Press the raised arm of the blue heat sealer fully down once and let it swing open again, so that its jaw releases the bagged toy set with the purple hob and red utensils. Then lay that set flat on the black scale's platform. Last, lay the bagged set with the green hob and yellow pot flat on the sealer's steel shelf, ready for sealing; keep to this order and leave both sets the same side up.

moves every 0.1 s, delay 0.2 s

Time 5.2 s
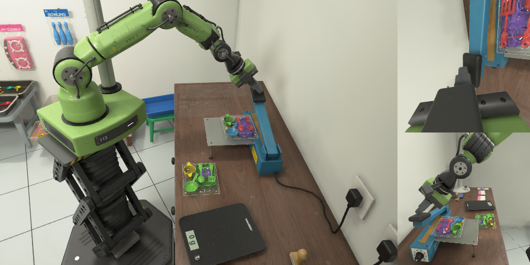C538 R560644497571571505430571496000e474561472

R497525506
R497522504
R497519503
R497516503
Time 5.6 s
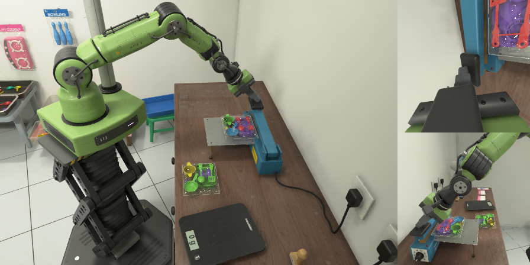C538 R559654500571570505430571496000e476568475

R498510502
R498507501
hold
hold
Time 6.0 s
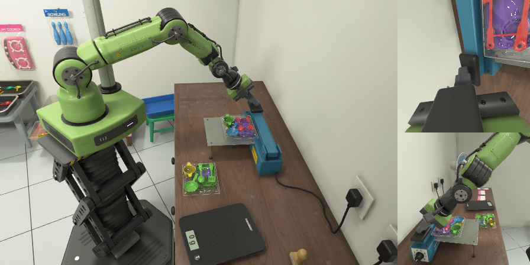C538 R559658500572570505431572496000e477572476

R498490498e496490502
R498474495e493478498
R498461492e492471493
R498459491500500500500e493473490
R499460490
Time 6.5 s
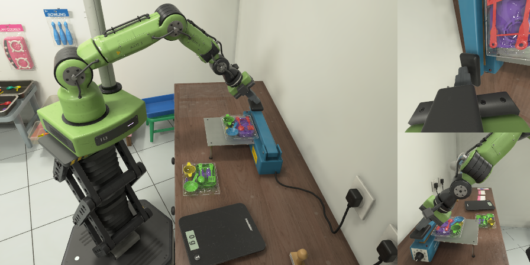C538 R559651499571571505430571496000e474564475

R498461490500500500527
R491465487
R483472482500500500540
R476488475500500499540
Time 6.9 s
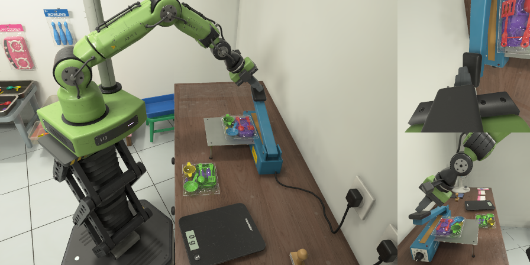C538 R559635495571570505430571496000e470552470

R473504472500500498540
R479520472500500497540
R487529474500500496540
R491533476500500495539
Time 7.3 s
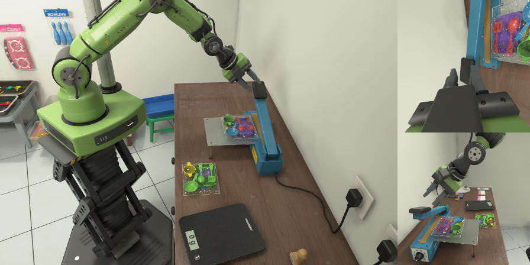C538 R550632486572570505431572496040e466545464

R492531478500500495500
R493519485
hold
hold
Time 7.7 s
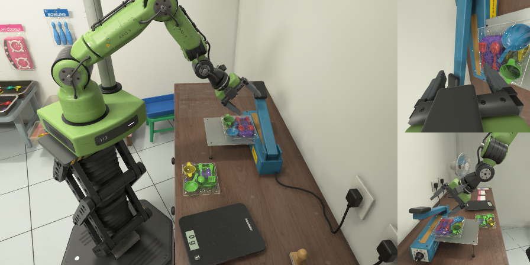C538 R546647474576564505436577495094e472552460

hold
hold
hold
hold
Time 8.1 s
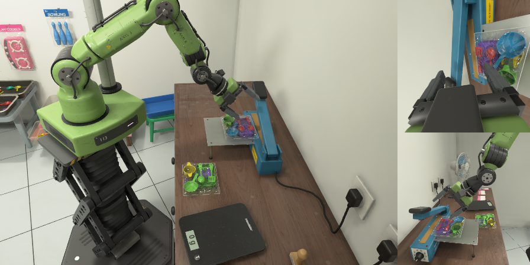C538 R545647474577564505436577496094e472552460

R498497500
hold
hold
hold
R499505500
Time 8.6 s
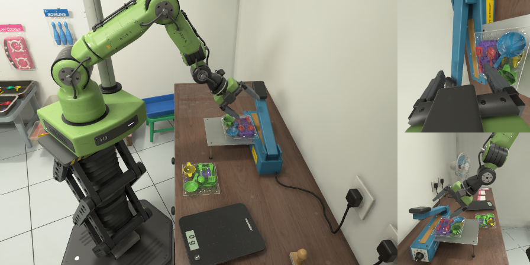C538 R545647474577564505436577496094e472552460

R499512500
R499515500
R497513500501500501500
R484509499500500505500
R469506497499500510500
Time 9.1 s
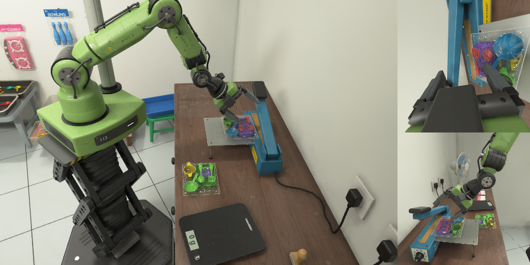C538 R545651474576564505436577496094e474555460

R462507497499500512500
R461507497499500513500
R461508497499501514500
R462506497499501513500
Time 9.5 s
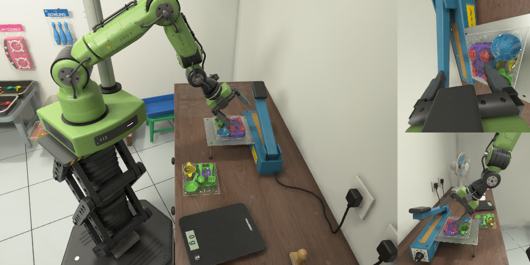C538 R536654474569572505428569495092e472552460

R465497497499500508500
R468489497
R462490497
R454499496
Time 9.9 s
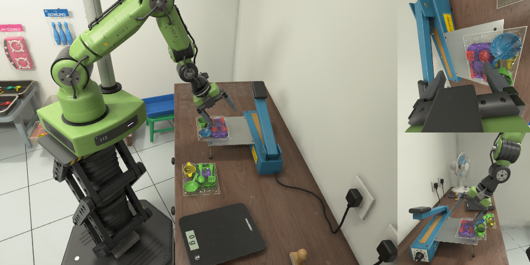C538 R521655473556582503418557495094e468546459

R462514497
R478526498500500499500
R492530498500501493500
R502527499501501486500
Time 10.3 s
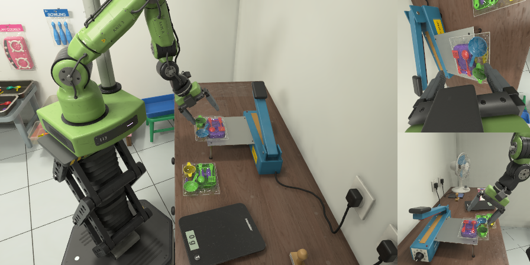C538 R504655472556582504418557495094e465543463

R515521502501500482500
R524517503501499482500e494563565
R519508503501499488500e490543544
R508501501e493518519
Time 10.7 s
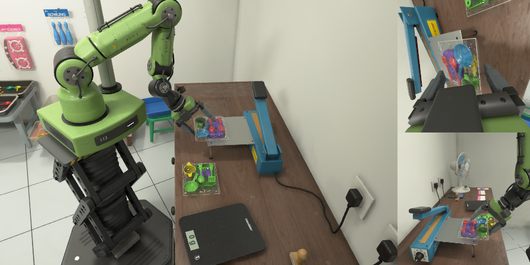C538 R507668472571570504430572496094e471570487

Re497504505
hold
R500497500500500499460
R500490500500500499460
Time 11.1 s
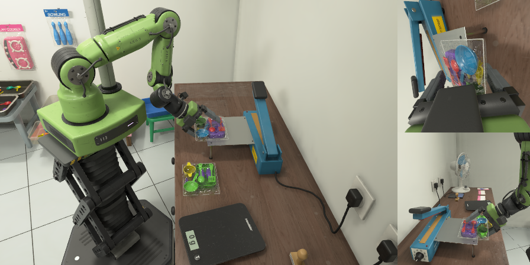C538 R510670472576565505436576496094e469574491

R500482499500500500460
R500477499
R500475499500500500460
R500475500500500500460
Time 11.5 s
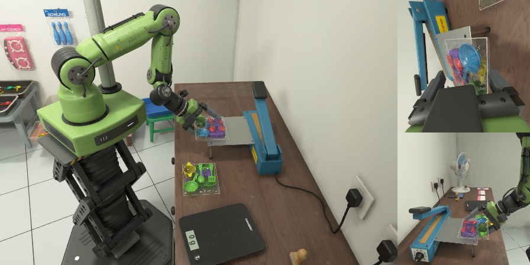C538 R511666472577564505436577496090e469570489

R500479501500500500460
R500487500500500500466
hold
hold
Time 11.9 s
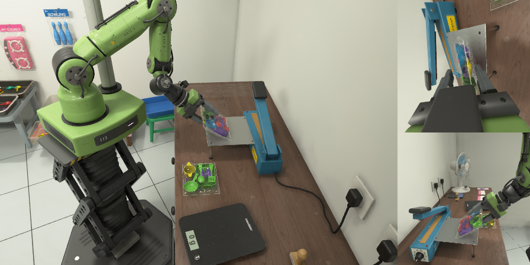C538 R511656472577564505436577496053e467557482

R499499500500500500490
R499499500500500500490
R499496500500500500490
R499480499
R498465499
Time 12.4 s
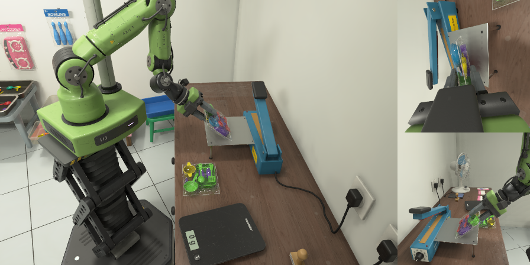C538 R511655472576564505436577496031e467556481

R497472500
hold
hold
hold
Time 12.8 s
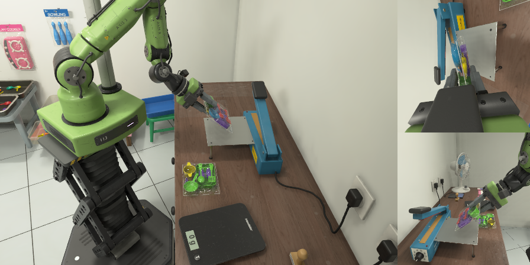C538 R511645472576564505436576496031e462545474

hold
hold
hold
hold
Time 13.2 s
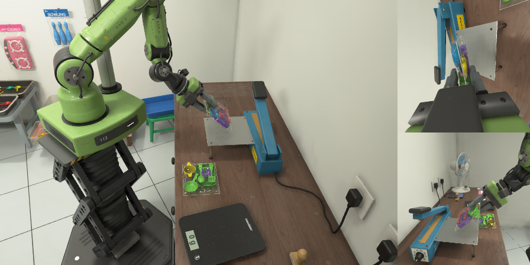C538 R511645472576564505436576496031e462545474

R501499478500499500500
R502500457500497500500
R502499450501496500500e513496403
R502498453501496500500e500501402
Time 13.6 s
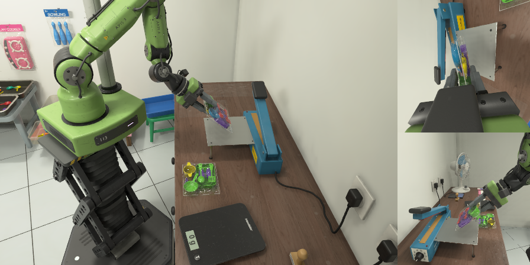C538 R512646469576565504436576495031e464544469

R502497455501496499500e489508397
R502497454501496499500e477513401
R503496452501496499500e468514415
R503498450501496499500e466513432
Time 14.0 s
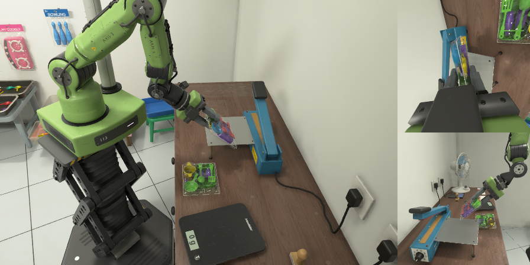C538 R513646445576565508436576492031e462546419

R503501449501496499500
R502504449500496499500
R502507449500497499500
R502510450500497499500
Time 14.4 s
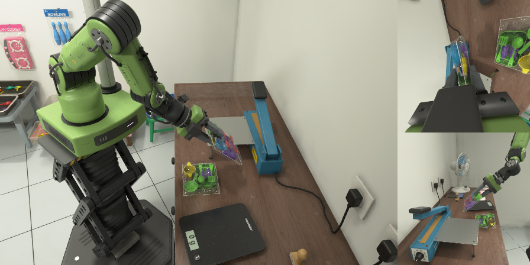C538 R514646426575565513436576490031e451550400

R501511451500497500500
R501512451500497500500
R502512451500497500500
R502512450500497500500
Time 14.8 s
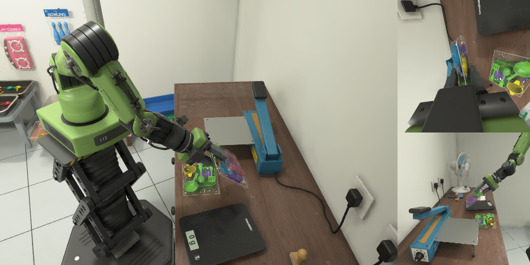C538 R515652402575564517437577486031e441559385

R502512450500497499500
R502513452500497499500
R502520461
R501530474499499500529
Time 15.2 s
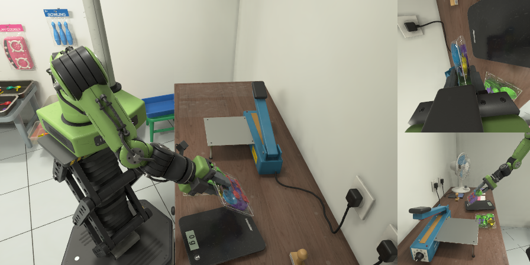C538 R516657383574564520438577483031e437567380

R500530487
R500519496
R499509500
hold
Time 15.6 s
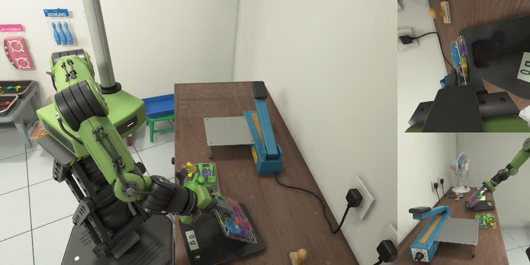C538 R517669370573564522439577482031e437584375

hold
hold
hold
hold
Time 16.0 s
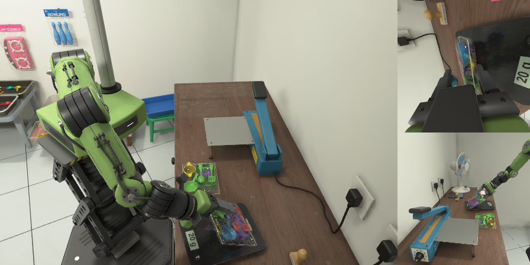C538 R517671370574564522439577482060e437585375

R496505499
R492511498
R490514497
R488513497
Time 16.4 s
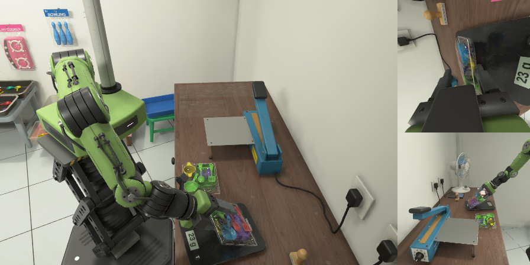C538 R516672370574564522439577482060e437585375

R482508496
R477501494
R475490492
R478481496500500500512
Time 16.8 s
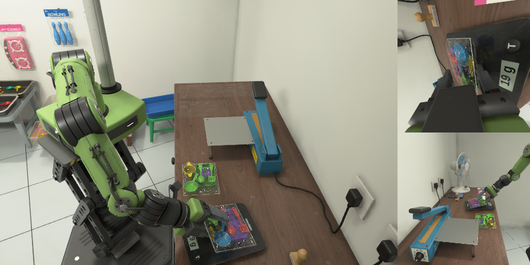C538 R509678368574564522439577482060e432589372

R488472511500502503500
R499468527499504505520
R505474540499504506500
R506484547499504507506
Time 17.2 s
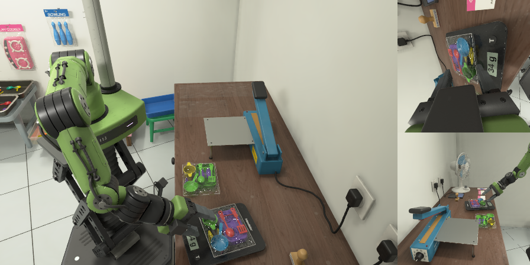C538 R502669370573566520436575483075e430574374

R507493549499505507500
R507498549499505506507
R506500550499505506500
R505501550499505506500
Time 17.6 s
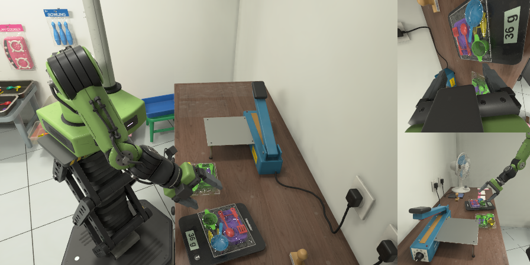C538 R505663387568572514429569486086e438564381

R505505548499505506500
R506508546499505506500
R505510544498505506500
R504510541498504506500
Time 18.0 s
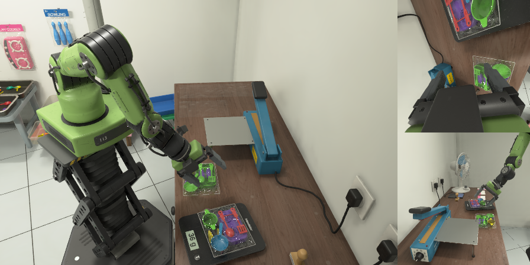C538 R508665408562578508422563491093e451558393

R502506526
R500502508500501501500
R498499499
hold
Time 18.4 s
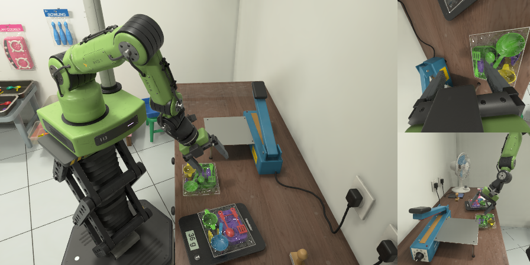C538 R511669424556583503418556494093e464558408

R499500500
R499505501
R498511501
R498513500
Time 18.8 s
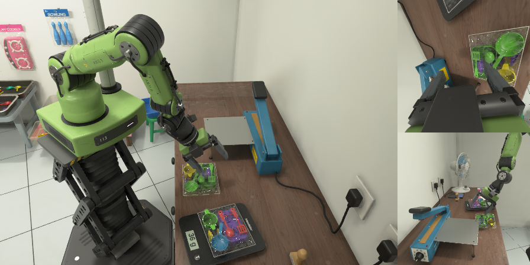C538 R511669424556583504417556495093e464558408

R496512499
R483507498
R469503498
R463503497
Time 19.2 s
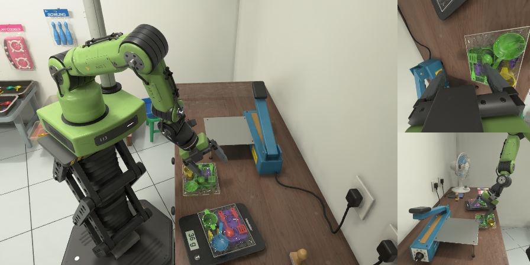C538 R510675424556583504418557495092e466564405

R462501497501500500500
R467495497504498501500
R472488498507495500500
R471489498508495500500
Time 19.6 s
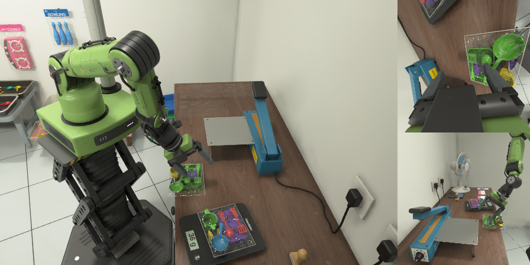C538 R494675423555583504417556495093e458565395

R469495498507495500500
R468500499507495500500
R470503499507496500500
R475514499510494500500
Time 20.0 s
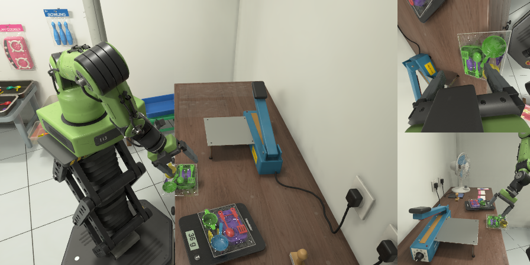C538 R482672422554582517417556495093e441568381

R481525499512492499500
R491528499509494493500
R502526500504498486500
R516522502501500482500
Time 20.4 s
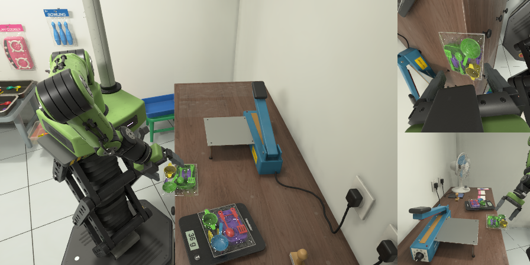C538 R474678422553579531418557495093e429577373

R525517503501500482500
R518509502500500489500
R507502500
R501499500
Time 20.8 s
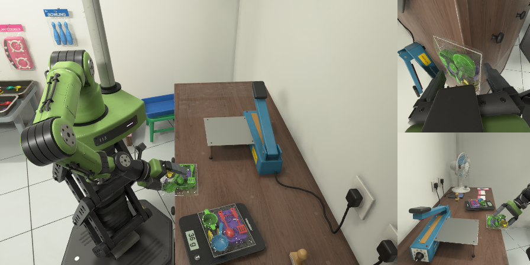C538 R480689422570562536435576496093e416604369

hold
hold
hold
hold
R500500501
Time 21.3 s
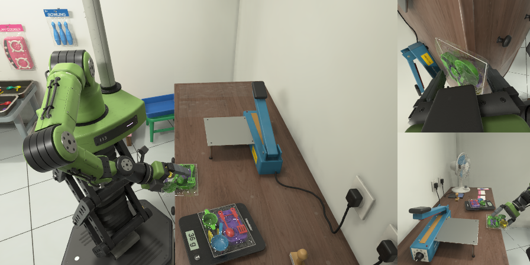C538 R481689422571561535436577496093e416604369

hold
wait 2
R500490500501500500460
R502481501501500500460
R503476501500500500460
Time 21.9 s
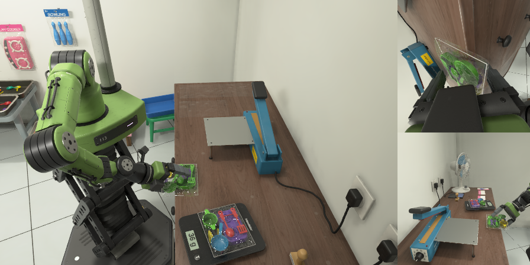C538 R481689422571561535436577496093e417605369

R504474501
R504475501
R503479501500500499460
R501487501500500499460
